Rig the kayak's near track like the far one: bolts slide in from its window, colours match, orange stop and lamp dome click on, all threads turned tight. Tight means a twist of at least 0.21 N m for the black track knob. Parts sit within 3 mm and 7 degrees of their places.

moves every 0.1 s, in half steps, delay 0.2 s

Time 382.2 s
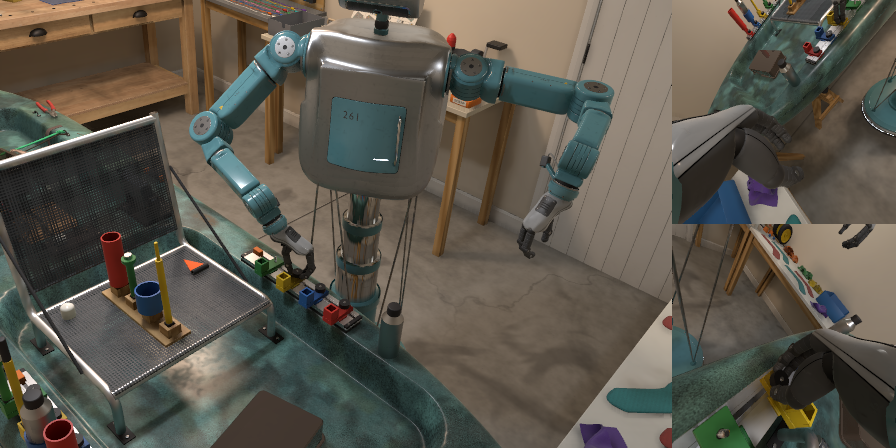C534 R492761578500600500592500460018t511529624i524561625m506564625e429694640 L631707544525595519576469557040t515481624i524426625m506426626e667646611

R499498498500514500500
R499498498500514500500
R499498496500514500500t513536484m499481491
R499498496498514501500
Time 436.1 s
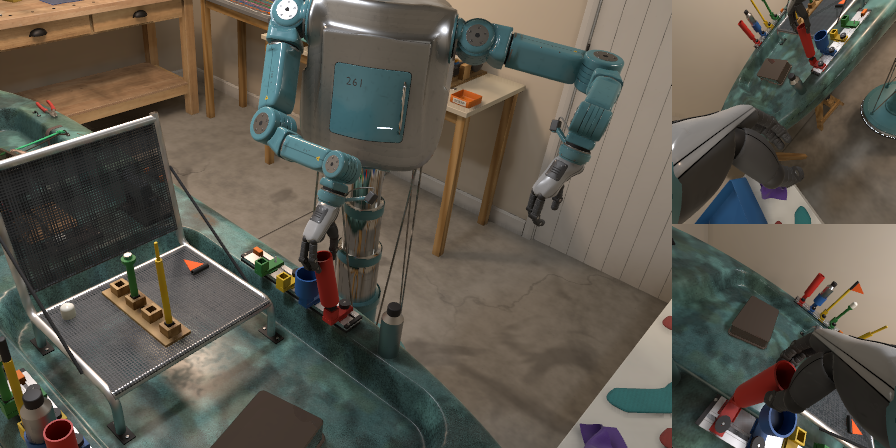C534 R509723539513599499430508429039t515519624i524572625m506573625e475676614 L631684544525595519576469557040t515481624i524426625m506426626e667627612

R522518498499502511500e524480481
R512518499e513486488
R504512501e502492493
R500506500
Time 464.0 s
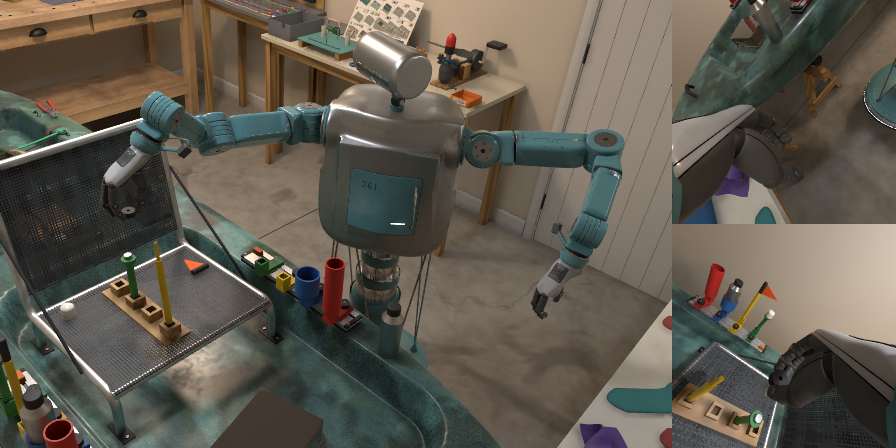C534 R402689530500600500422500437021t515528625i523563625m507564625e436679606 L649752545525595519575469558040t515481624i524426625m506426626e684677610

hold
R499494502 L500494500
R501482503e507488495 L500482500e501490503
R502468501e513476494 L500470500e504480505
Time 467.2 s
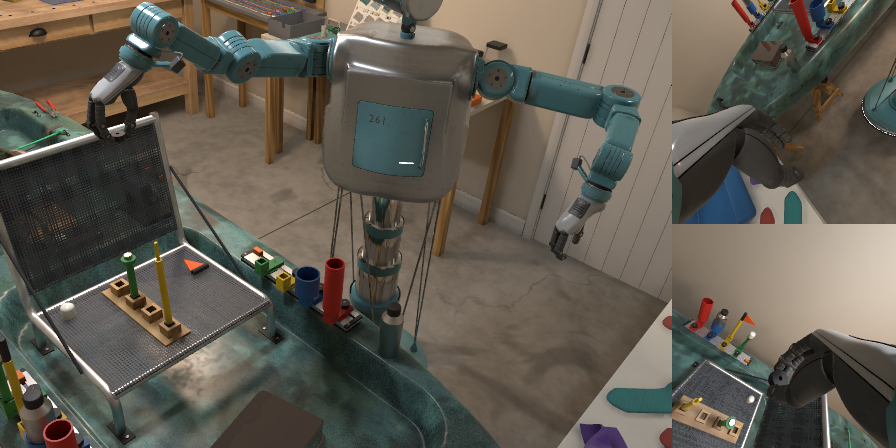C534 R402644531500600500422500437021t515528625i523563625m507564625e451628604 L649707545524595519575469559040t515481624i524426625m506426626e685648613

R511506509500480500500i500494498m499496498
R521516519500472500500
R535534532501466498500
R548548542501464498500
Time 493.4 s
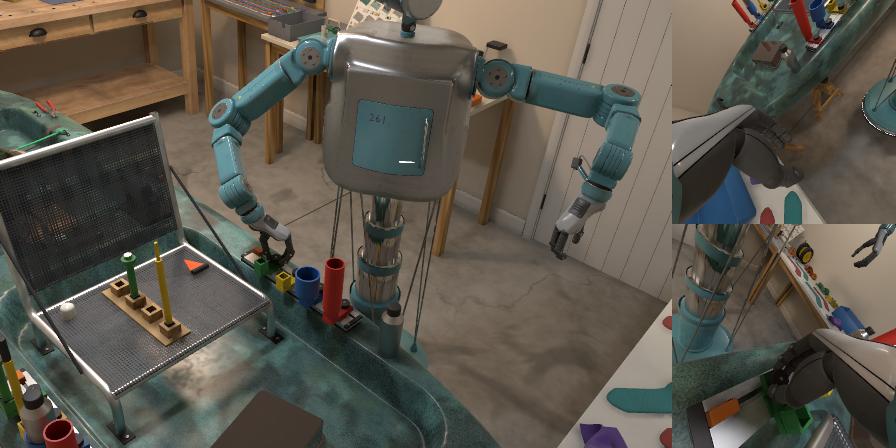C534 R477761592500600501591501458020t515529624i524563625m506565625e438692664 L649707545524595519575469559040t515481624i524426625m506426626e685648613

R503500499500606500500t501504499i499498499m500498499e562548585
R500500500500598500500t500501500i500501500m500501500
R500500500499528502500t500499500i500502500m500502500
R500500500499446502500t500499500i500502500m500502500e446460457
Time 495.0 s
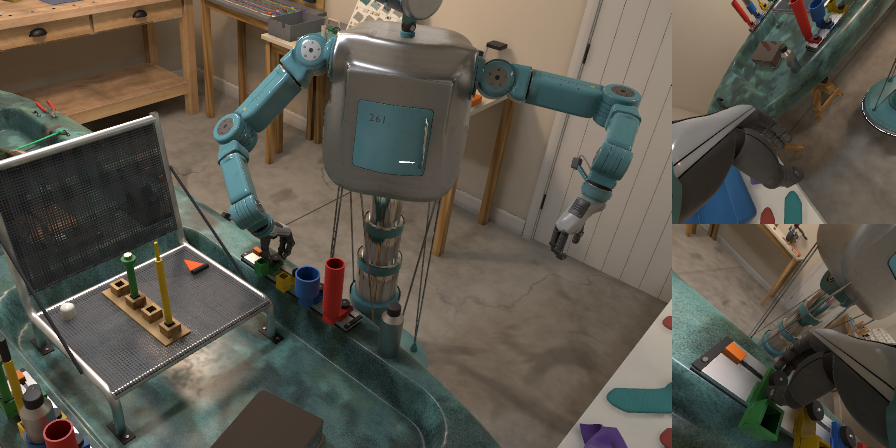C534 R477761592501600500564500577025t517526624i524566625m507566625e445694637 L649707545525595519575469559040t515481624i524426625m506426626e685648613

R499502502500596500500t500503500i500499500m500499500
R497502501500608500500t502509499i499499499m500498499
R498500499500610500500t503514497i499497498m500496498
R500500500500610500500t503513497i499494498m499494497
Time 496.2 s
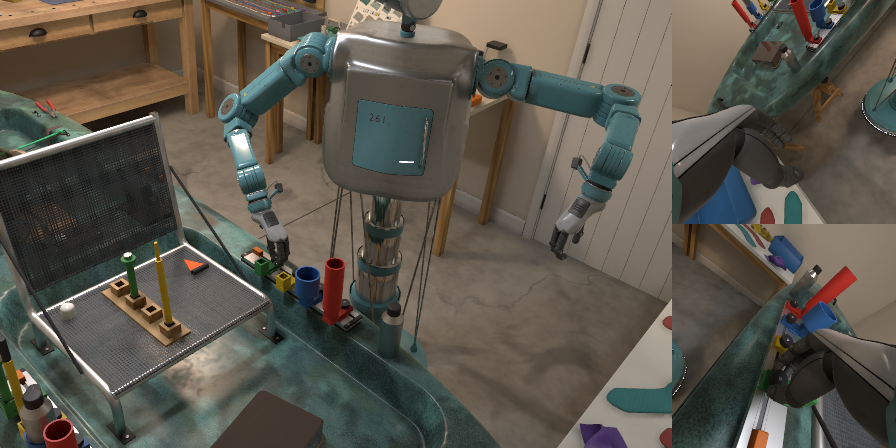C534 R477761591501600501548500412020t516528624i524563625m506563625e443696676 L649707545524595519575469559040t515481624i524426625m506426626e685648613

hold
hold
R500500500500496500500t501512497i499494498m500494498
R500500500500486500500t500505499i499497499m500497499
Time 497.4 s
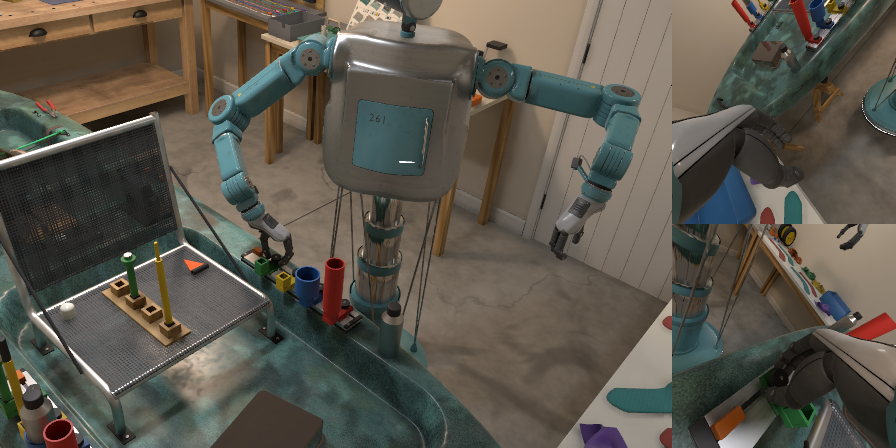C534 R477761592500600500598500480030t516523625i524568626m506568626e438693659 L649707545525595519575469559040t515481624i524426625m506426626e685648613

R500500500500392500500t499501500
R500500500500392500500t499503500i500497500m501497500
R500500500502390501500t499505500i500494500m501495500
R500500500501400503500t499502500m500495500
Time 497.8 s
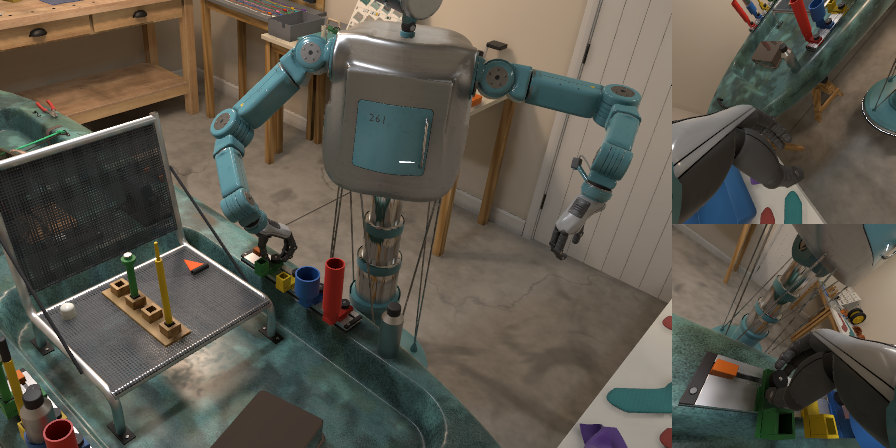C534 R477761592501600500582499557029t516524624i524568626m506568626e444694640 L649707545525595519575469559040t515481624i524426625m506426626e685648613

R501500498499472502500t499499500i500494500m500494500
R503502499500556500500i500494500m500499500
R500502500502600501500t500504499i499498499m500499499
R498502499502610501500t501511498i499498499m500497498
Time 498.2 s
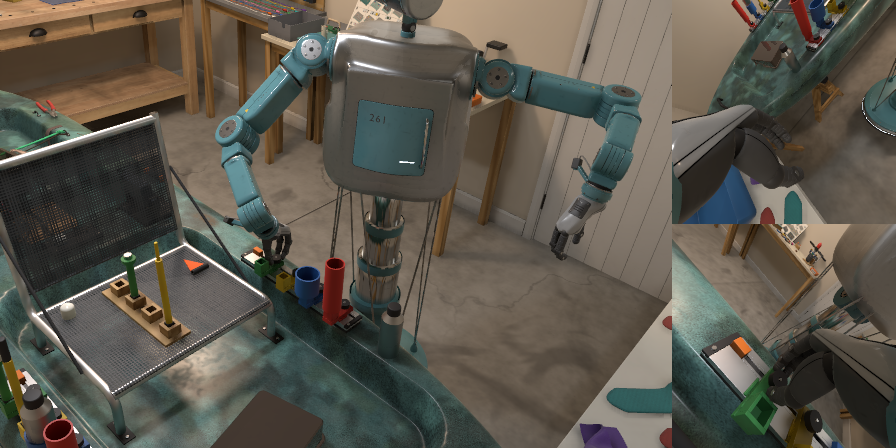C534 R477761592501600500562500579023t515525625i524562626m507563626e447693633 L650707545524595519575469559040t515481624i524426625m506426626e685648613

R498502499500610500500t503515496i499497498m499494497
R500500500500610500500t503514496i499494498m499493497
R500500500500612500500t502513497
R498500499500612500500t502512497
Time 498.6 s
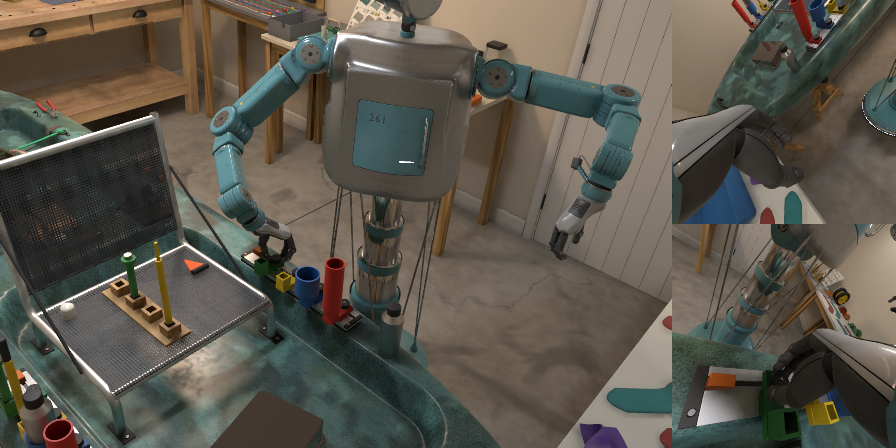C534 R477761592500600501599500511020t515528624i524562625m506564625e441694649 L649707545524595519575469559040t515481624i524426625m506426626e685648613

R498500499499608502500
R501500498499604502500t501510498i499494498m500494498e521512584
R503500499498606499500t500504499i499498499m500497499e558544587
R501500498498604499500t499500500i500501500m500501500
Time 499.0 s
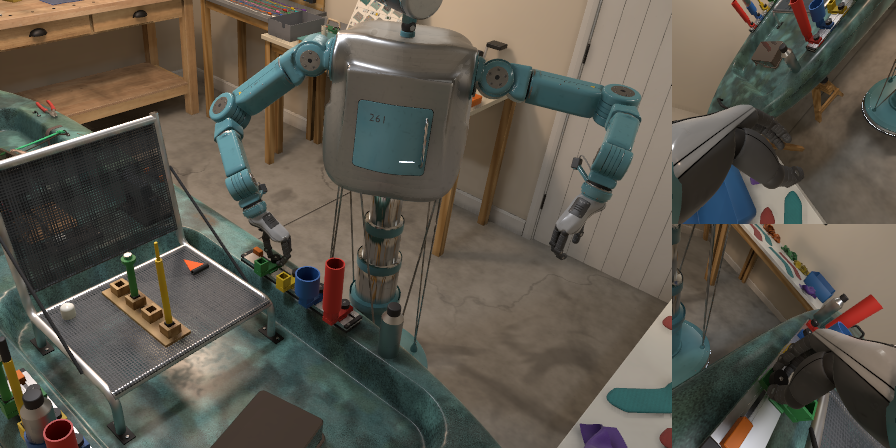C534 R477761592500600501570501429020t516528624i524562625m506564625e440693672 L649707545524595519575469559040t515481624i524426625m506426626e685648613

R500500500497538501500t500499500i500502500
R500500500499452502500t501499500i500502500m500502500e451464465
R497502498500404500500t501498500i500502500m500502500
R496500500500394500500t500497500i500503500m500503500e452464419
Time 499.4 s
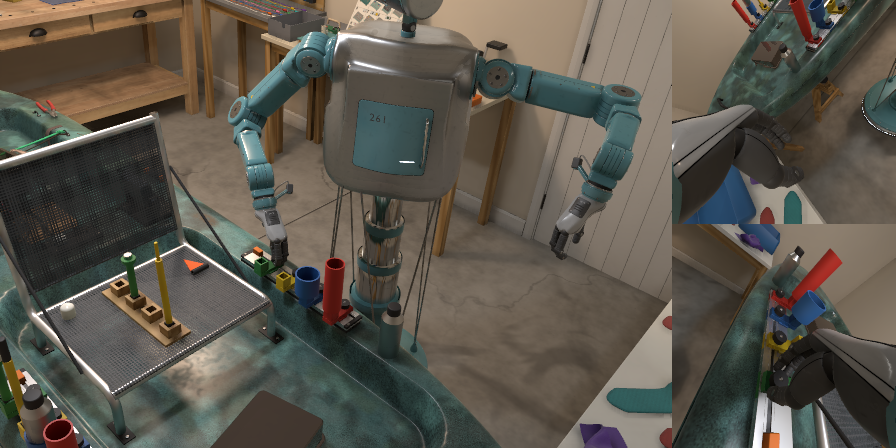C534 R478761592500600500543500410024t515526624i524564625m506565625e448700681 L650707545524595519575469559040t515481624i524426625m506426626e685648613

R499498502500392500500t500499500
R503498502501390498500
R503500499501390498500i500502500m500501500
R501500498501388498500
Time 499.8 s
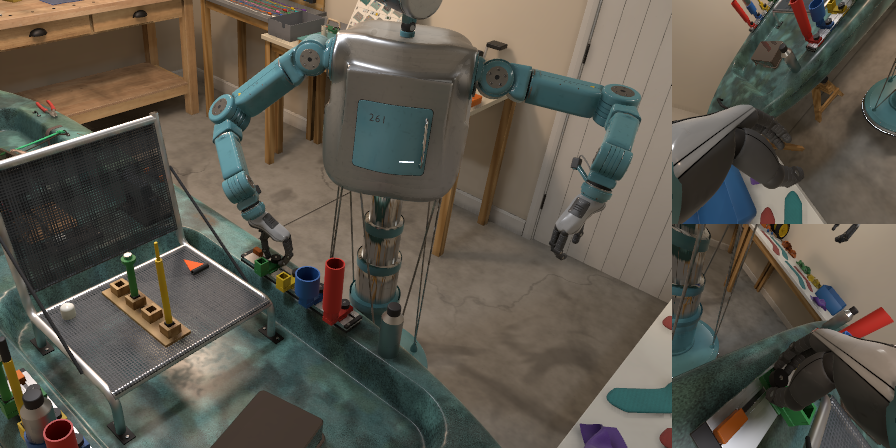C534 R477761592499600500594501465029t515524624i524567625m506568625e438692665 L649707545525595519575469559040t515481624i524426625m506426626e685648613

R500500500500388500500i500502500
R502498501500390500500t500501500i499499500m500498500
R502498501500390500500t500505500i499495500m500495500
R500500500501392503500t499502500i500495500m500495500
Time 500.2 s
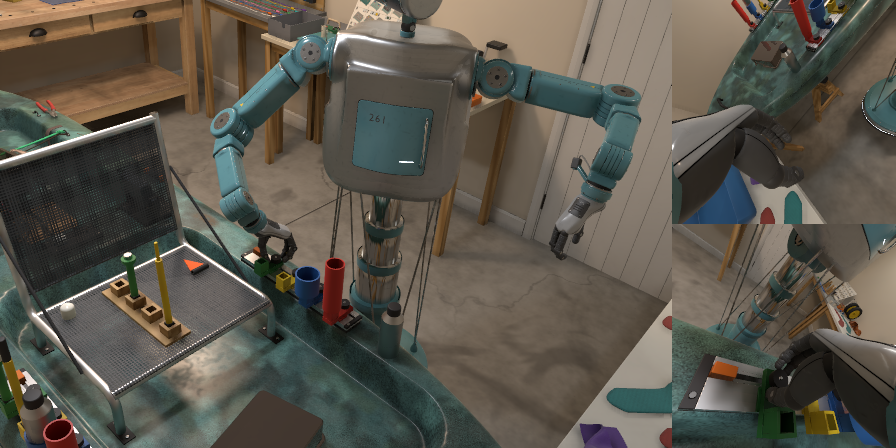C534 R477761592501600499590500544029t516524624i524569625m506569626e442694646 L649707545525595519575469559040t515481624i524426625m506426626e685648613

R499500497501454503500t499499500i500495500m500495500
R502500497502540501500i500495500m500495500
R501500498500594500500i500495500m500499500
R500500500500610500500t500505499i500499499m500498498
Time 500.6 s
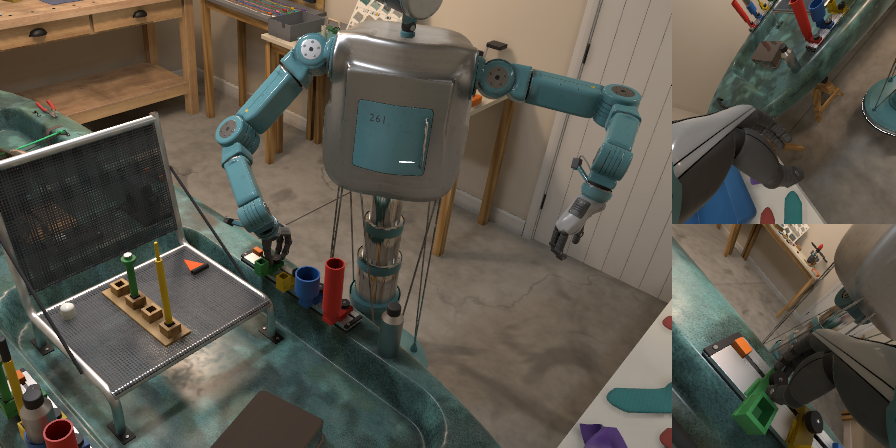C534 R477761592500600500565500576023t516526624i524563626m506564626e446694635 L650707545524595519575469559040t515481624i524426625m506426626e685648613

R498502499502612501500t501511498i499498499m500496498
R500502500500612500500t502516496i499496498m500494497
R500500500500612500500m500493497
R500500500500610500500t502512497i499494498
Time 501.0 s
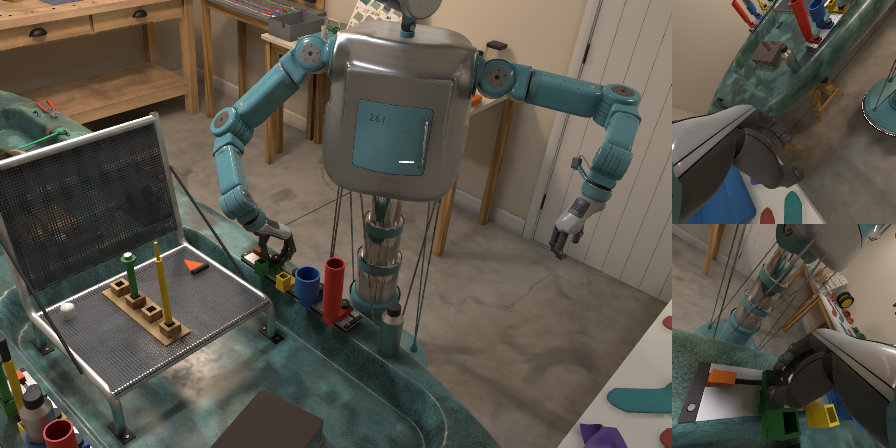C534 R477761592500600500600500504020t515528624i524563625m506564625e440694653 L649707545524595519575469559040t515481624i524426625m506426626e685648613

R498500499500610500500
R501500498498610499500e517510586
R503500499498610499500e554540589
R503500499498608499500e592566584
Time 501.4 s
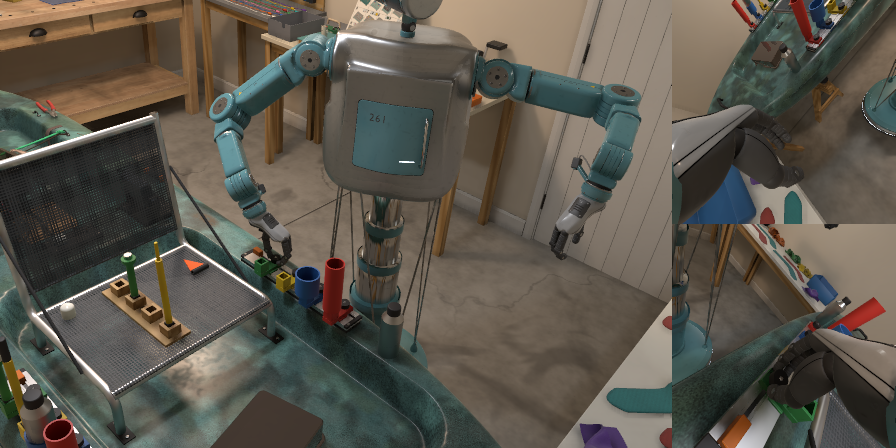C534 R477761592500600501578501438020t516528624i524563625m506564625e438692667 L649707545524595519575469559040t515481624i524426625m506426626e685648613

R497500501500578500500
R496498500499536502500
R498500499
hold
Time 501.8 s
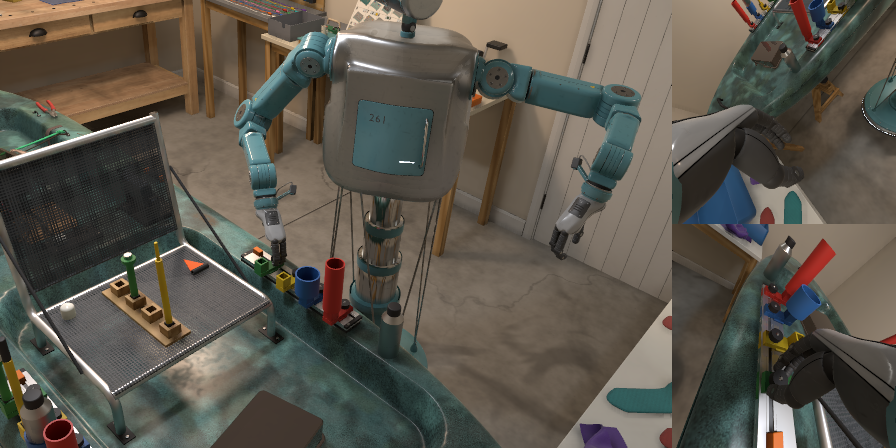C534 R477761592501600500524500403020t516528624i524563625m506564625e454703684 L650707545524595519575469559040t515481624i524426625m506426626e685648613

Rt501511497m500494498
R498500499500496500500t501505499i499497499m500497499
R498500499500492500500t500499500i500501500m500501500
R500500500500462500500
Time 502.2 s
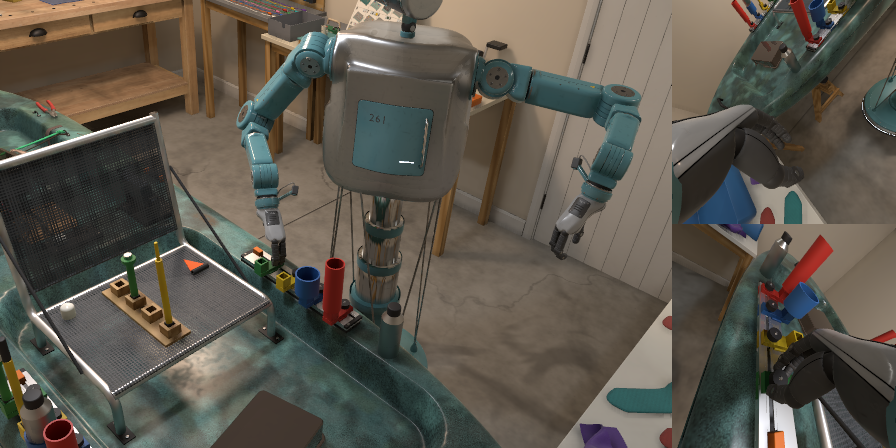C534 R477761591500600500524500403020t517528624i524563625m506564625e454703684 L649707545524595519575469559040t515481624i524426625m506426626e685648613

R502500501502420501500t499498500i500501500m500502500e412440440
R499502502502398501500t500498500i500502500m500502500
R497502501501392498500t500497500i500503500m500503500e452464416
R497500501501390498500
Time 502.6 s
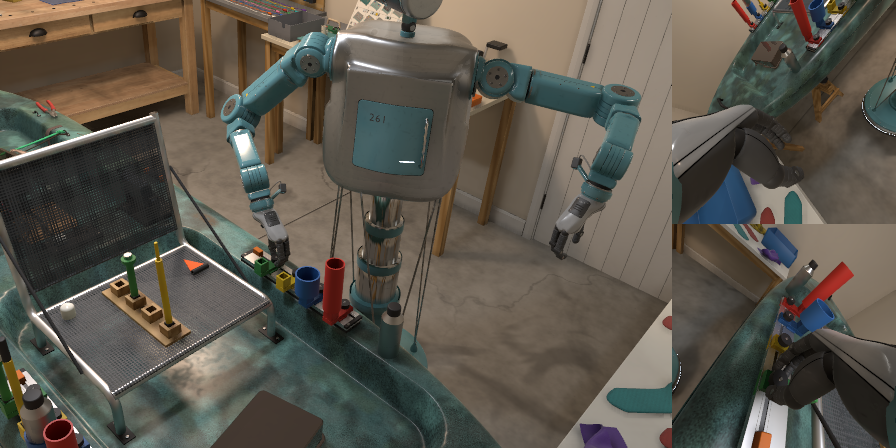C534 R477761592499600500567501426025t517525624i524565625m506566625e440693673 L649707545525595519575469559040t515481624i524426625m506426626e685648613

R502496501499390497500t499500500i500503500m500502500
R503498499499390497500
R500500500501390498500
R500498500500390500500t499500500
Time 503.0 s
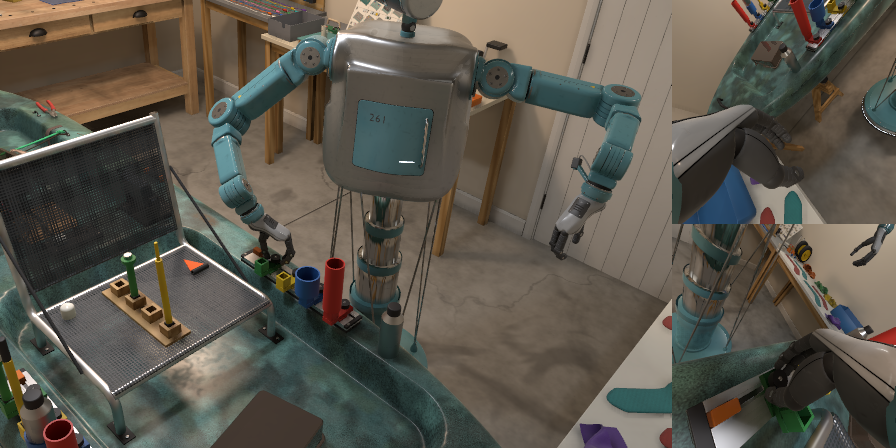C534 R477761592500600500599500486029t517524624i524568625m506569626e438693660 L649707545525595519575469559040t515481624i524426625m506426626e685648613

R502498501500390500500t499501500i499499500m500498500
R502500501502390501500t499505500i499495500m500495500
R500500500501394503500t499500500m500495500
R499498497500454500500i500495500m500494500
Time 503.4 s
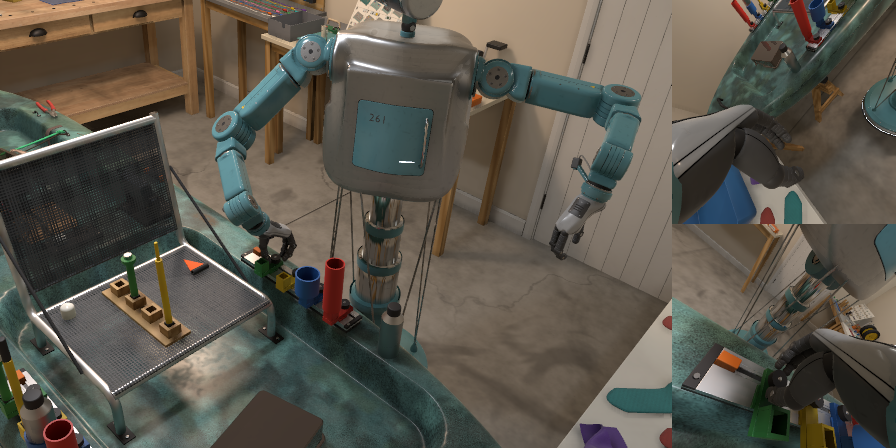C534 R477761592501600500579500562028t516525624i524568625m506568626e444694641 L649707545525595519575469559040t515481624i524426625m506426626e685648613

R502500497500540500500i500495500m500499500
R500500500502594501500i500495500
R498500499502610501500t500504499i500499499m500497499
R498502499500612500500t502511498i499498499m500495498
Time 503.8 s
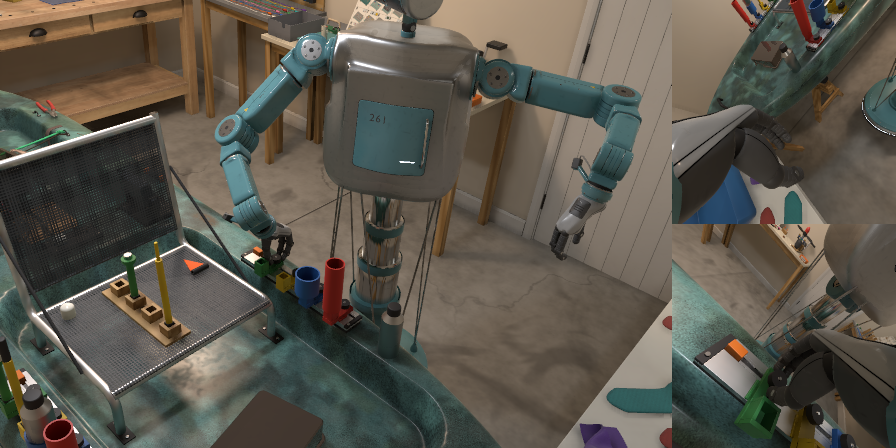C534 R477761592500600500579500561023t514525624i524562626m506564626e445694639 L649707545524595519575469559040t515481624i524426625m506426626e685648613

R501500498500610500500t503515497i499496498m500492497
R500500500500610500500i499494498
R498500499498610499500t502512497
R498500499498608499500t501511497
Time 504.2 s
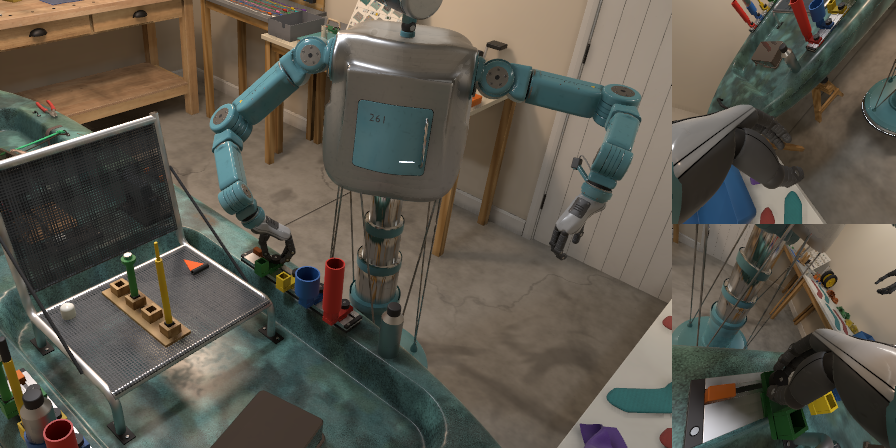C534 R477761592499600501599501484020t516528624i524562625m507564626e439694658 L649707545524595519575469559040t515481624i524426625m506426626e685648613

R500500500500606500500m499492497e509502579
R501500498500606500500t501505499i499497499m500496499e542530580
R501500498498606499500t500499500i499500500m501500500e583560581
R498500499498554499500i500501500m500501500
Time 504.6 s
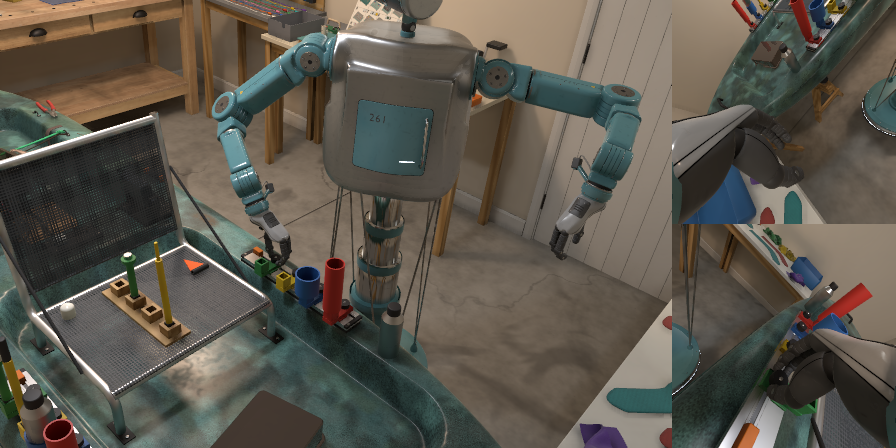C534 R477761592500600501566501424020t516528624i524562625m506564626e439693671 L649707545524595519575469559040t515481624i524426625m506426626e685648613

R500500500500468500500t500499500i500502500m500502500
R498502499500410500500t500498500i500502500m500502500e422442427
R493502500500396500500t500497500i500503500m500503500
R497500501500394500500
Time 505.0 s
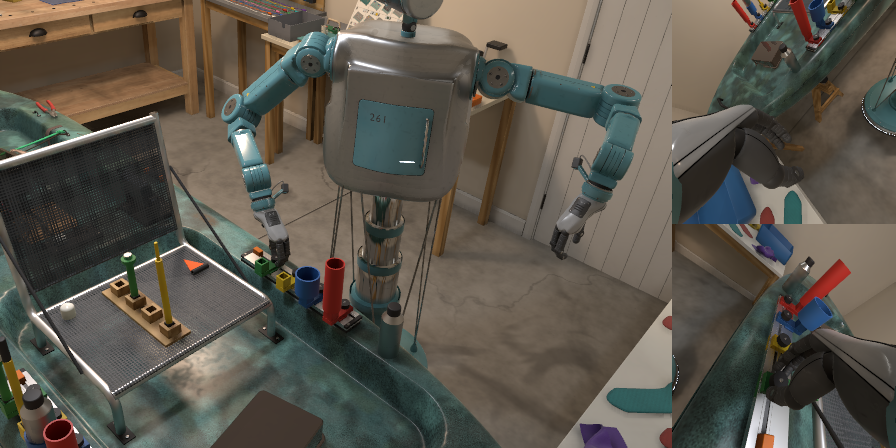C534 R477761591500600500563500422025t516525624i524565625m507566626e440693674 L649707545525595519575469559040t515481624i524426625m506426626e685648613

R502498501500390500500t499500500i500503500m500503499
R504498500501388498500t500501500
R502500501501390498500i500502500
R500500500501390498500t500501500
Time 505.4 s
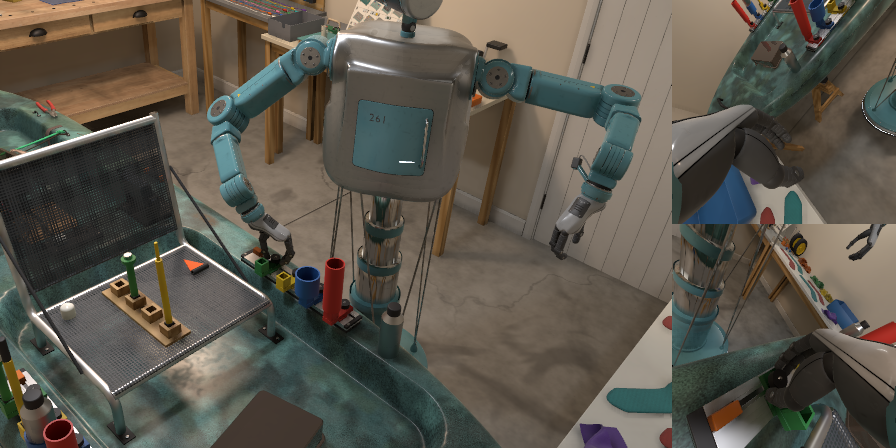C534 R477761592500600500600500491030t515524624i524568625m507569625e438692656 L649707545525595519575469559040t515481624i524426625m506426626e685648613

R500498500502388501500
R500498500502388501500t499505500i500495500m499495500
R500500500502390501500t499500500
R501500498502438501500i500495500m500495500
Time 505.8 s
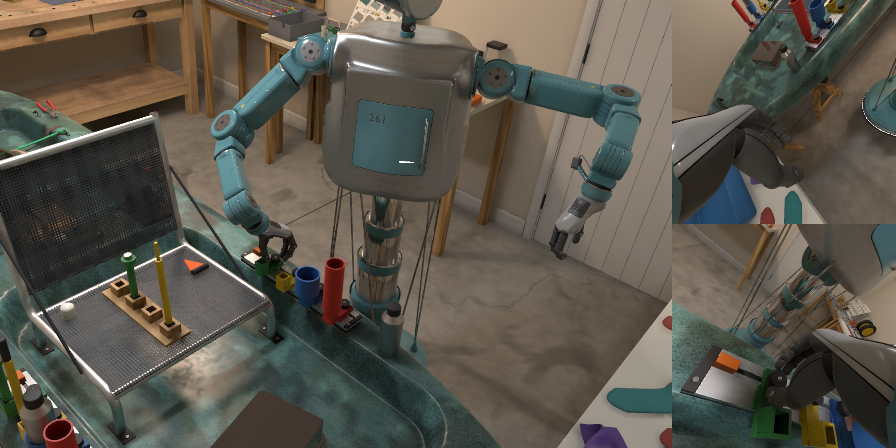C534 R477761592501600500575500567027t517526624i524568625m507569625e445693637 L649707545525595519575469559040t515481624i524426625m506426626e685648613

R504500498502524501500i500495500m500495500
R501500498500586500500i500495500m500495500
R498500499500608500500i499500500m500495500
R498500499500612500500t500503500i499498500m500499500
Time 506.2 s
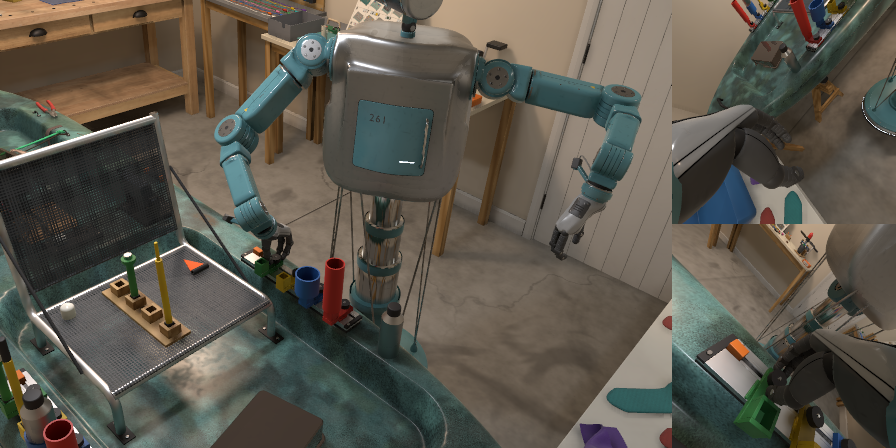C534 R477761592500600500576500564022t515525624i524562626m506562625e445694638 L649707545524595519575469559040t515481624i524426625m506426626e685648613

R499502497502612501500t502509499i499496499m500497499
R498502499502612501500t502514497i499493498m500495497
R498502499500612500500t502514496i499492497m499493496
R497500501498610499500m499493497
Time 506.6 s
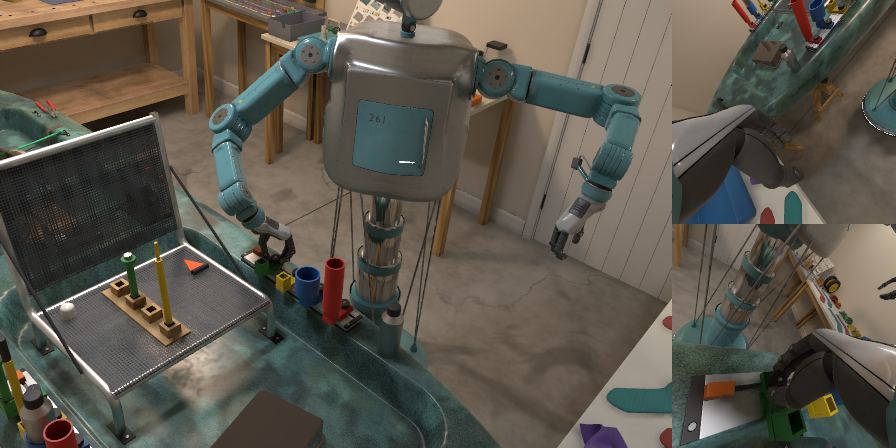C534 R477761592500600501600500498022t515526625i524562626m507562626e440694652 L649707545524595519575469559040t515481624i524426625m506426626e685648613

R500500500498606499500t502513497e508502586
R502500501500606500500e543532585
R502500501500608500500
R500500500498590499500
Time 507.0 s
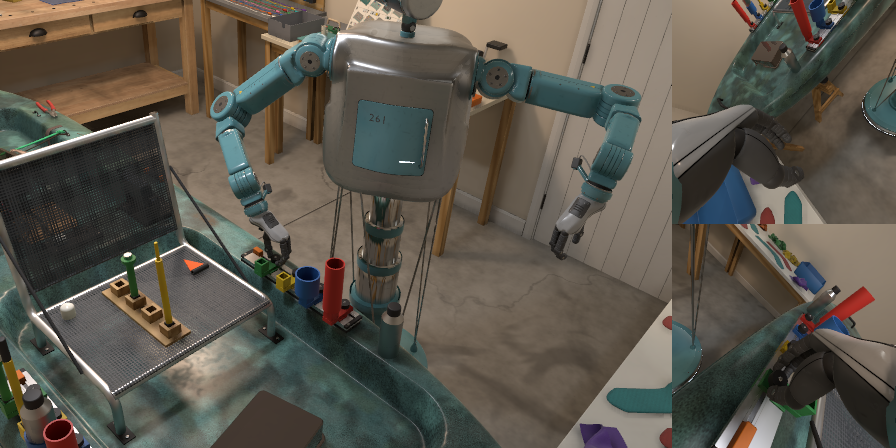C534 R477761591500600501561501421020t514527624i524562625m506562625e441694675 L649707545524595519575469559040t515481624i524426625m506426626e685648613

R497498501500550500500
hold
Rt505513497
R499500502499502502500
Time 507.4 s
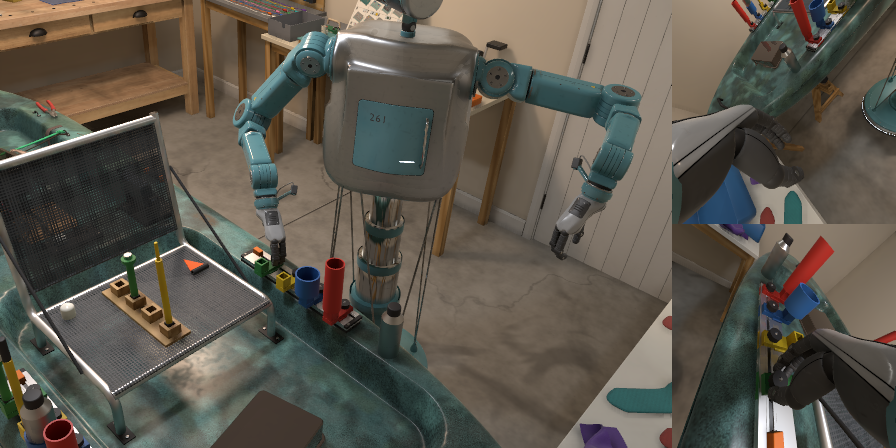C534 R477761591501600501525500403021t513527624i524562625m506563626e452702683 L650707545524595519575469559040t515481624i524426625m506426626e685648613

hold
R499500502500500500500
hold
hold
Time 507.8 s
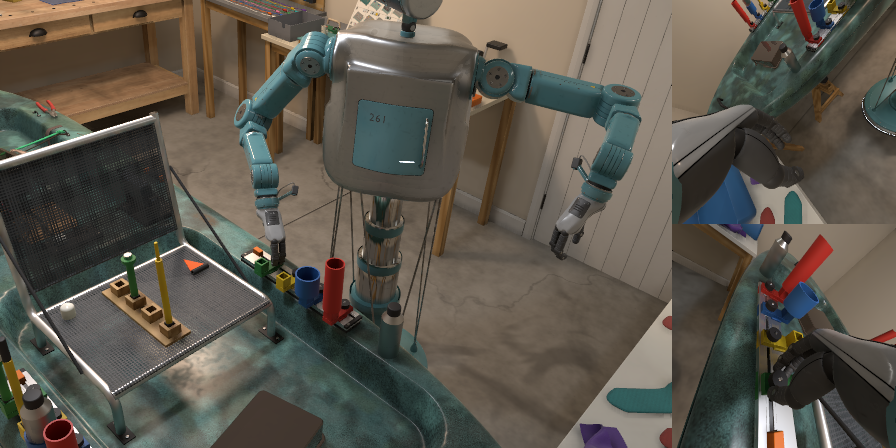C534 R477761591500600500524500403021t514527624i524562625m506563626e452702683 L649707545524595519575469559040t515481624i524426625m506426626e685648613

R500500500500496500500t503507498i499496499m500496498
R500500500500486500500t500501500i500499500m500499500
R502500501500450500500t500499500i500501500m500501500e444464465
R502500501500414500500t500499500i500502500m500502500
